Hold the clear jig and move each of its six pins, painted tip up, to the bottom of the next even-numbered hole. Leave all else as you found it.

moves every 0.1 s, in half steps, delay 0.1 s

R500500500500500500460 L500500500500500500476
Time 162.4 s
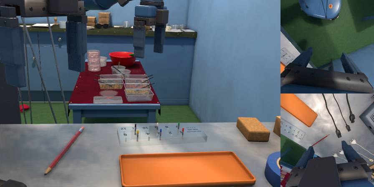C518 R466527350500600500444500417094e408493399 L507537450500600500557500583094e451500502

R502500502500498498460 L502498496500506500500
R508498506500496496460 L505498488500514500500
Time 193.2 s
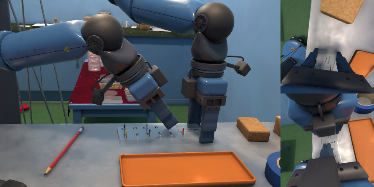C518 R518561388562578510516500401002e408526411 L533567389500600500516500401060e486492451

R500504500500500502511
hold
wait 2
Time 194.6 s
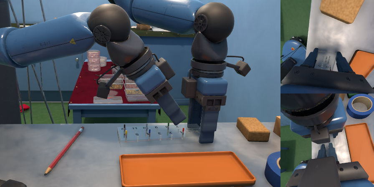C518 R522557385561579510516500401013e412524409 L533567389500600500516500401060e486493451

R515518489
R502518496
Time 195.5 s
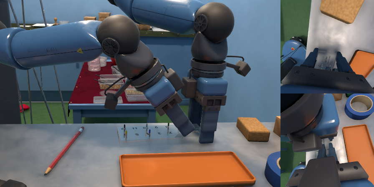C518 R525562382561579510516500401013e416522407 L533567389500600500516500401060e486493451

hold
hold
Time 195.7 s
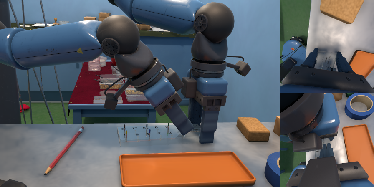C518 R525562382561579510516500401002e415522407 L533567389500600500516500401060e486493451

hold
R500496500
R500492500
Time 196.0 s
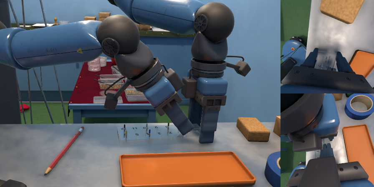C518 R525562382561579510516500401002e415522407 L533567389500600500516500401060e486493451

R500490500
R500488500
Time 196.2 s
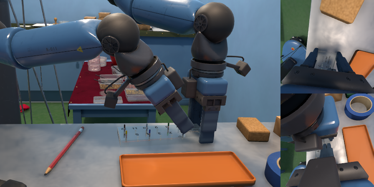C518 R525561382561579510516500401002e415522407 L533567389500600500516500401060e486493451

R500488500
R498490498
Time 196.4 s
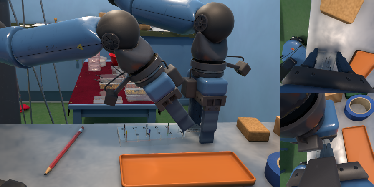C518 R525559382561579510516500401002e416522407 L533567389500600500516500401060e486493451

R490492498
R480496497
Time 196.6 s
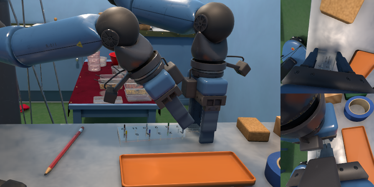C518 R524558382561579510516500401002e416522407 L533567389500600500516500401060e486493451

R476500495
R478502495
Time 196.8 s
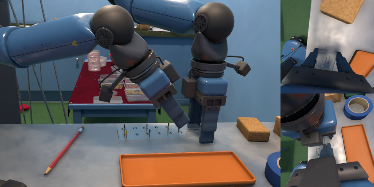C518 R521558382561579510516500401002e414523407 L533567389500600500516500401060e486493451

R486504497
R494508500
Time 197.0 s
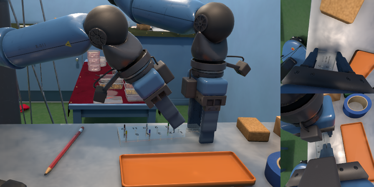C518 R519558381561579510516500401002e412524408 L533567389500600500516500401060e486493451

hold
hold
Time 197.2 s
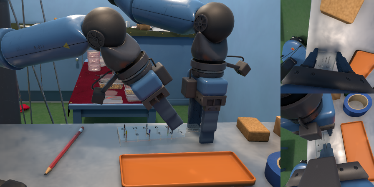C518 R519559381561579510516500401002e411524408 L533567389500600500516500401060e486493451

hold
R502504498
R502506498
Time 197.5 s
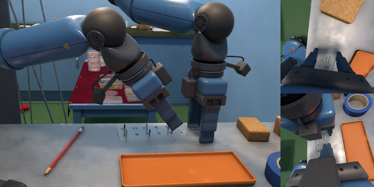C518 R519559381561579510516500401002e411524408 L533567389500600500516500401060e486493451

R500508500
R500510500
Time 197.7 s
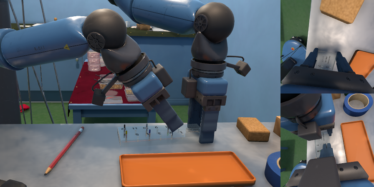C518 R519559381561579510516500401002e411524408 L533567389500600500516500401060e486493451

R500512500
R500512500
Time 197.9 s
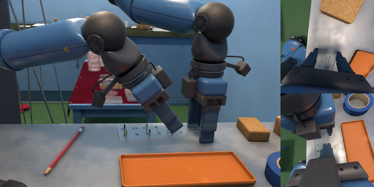C518 R519560381561579510516500401002e411524408 L533567389500600500516500401060e486493451

R502512500
R502510500
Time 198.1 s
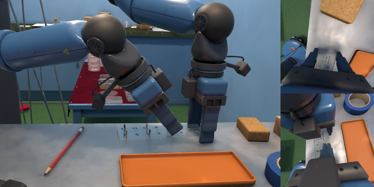C518 R519562381561579510516500401002e411524408 L533567389500600500516500401060e486493451

hold
hold
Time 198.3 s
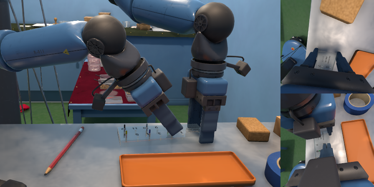C518 R519562381561578510516500401002e411524408 L533567389500600500516500401060e486492451

R500506500 L498504500
R500504500500500502511 L498500500500500500510
R500502500
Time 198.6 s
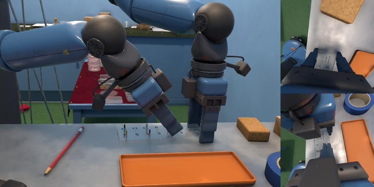C518 R519562381561578510516500401002e411524408 L533567389500600500516500401060e486492451

hold
hold
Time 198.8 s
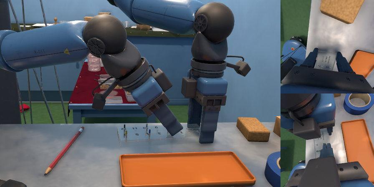C518 R519562381561579510516500401002e411524408 L533568389500600500516500401068e486493451

R502500500
hold
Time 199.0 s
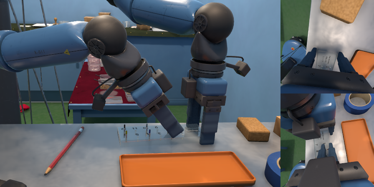C518 R519562381560579510516500401013e411524408 L533568389500600500516500401070e486493451

R500498500 L500498502
R500492500 L500488502
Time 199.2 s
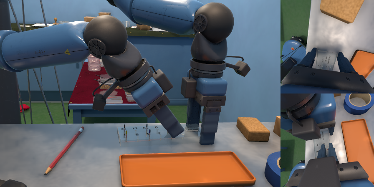C518 R519562381560579510516500401013e411524408 L533568389500600500516500401070e486493451

R500486500 L500478500
R498480500 L500466500
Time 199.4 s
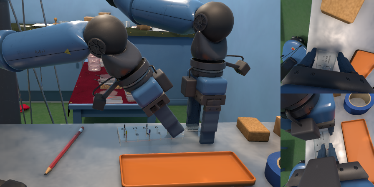C518 R519561381560579510516500401013e411524408 L533567389500600500516500401070e486494452

R496474500500500500527 L500458502
R488466499 L504452502
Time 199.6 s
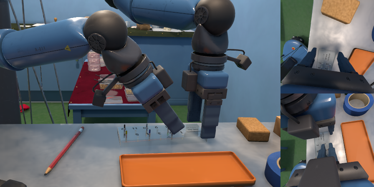C518 R519559381561579510516500401013e411524408 L533563389500600500516500401070e485495452

R476458497 L508446504
R458454494 L512434505
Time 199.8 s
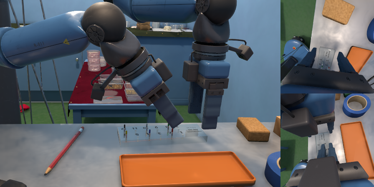C518 R518556381560579510516500401013e411524408 L533558389500600500516500401070e485495453

R446450494 L514428507
R444450493 L516426509
